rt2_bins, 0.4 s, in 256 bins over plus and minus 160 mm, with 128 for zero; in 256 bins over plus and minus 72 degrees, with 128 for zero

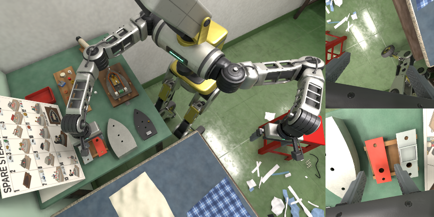R 576 -51 72, 0 0 -100, 96 -26 0, 55. L 89 479 147, 0 0 -100, 57 -82 0, 110. Base. Camera 514 327 863, -30 -31 -90, -70 71 -1

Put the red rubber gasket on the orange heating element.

0 128 128 96 128 128 128 126 128 128 128 128 128 128 0 128 128 128
